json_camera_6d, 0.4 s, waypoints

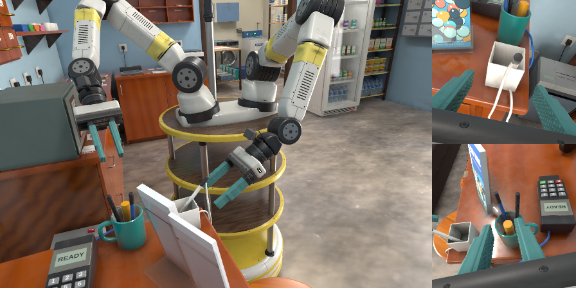R -260 24 692, 41 83 -37, -87 24 -44, 32. L -9 132 749, -75 65 -8, -39 -35 85, 86. Camera 1270, -5 -92 -40
{"right": {"position": [-0.260, 0.024, 0.692], "rotation": [0.278, -0.501, -0.820, -0.867, 0.237, -0.439], "gripper": 0.032}, "left": {"position": [-0.009, 0.132, 0.749], "rotation": [-0.526, -0.674, -0.519, -0.392, -0.349, 0.851], "gripper": 0.086}}

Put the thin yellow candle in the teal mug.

{"right": {"position": [-0.261, 0.024, 0.692], "rotation": [0.278, -0.501, -0.819, -0.867, 0.237, -0.439], "gripper": 0.032}, "left": {"position": [0.015, 0.105, 0.751], "rotation": [-0.525, -0.674, -0.519, -0.389, -0.353, 0.851], "gripper": 0.086}}
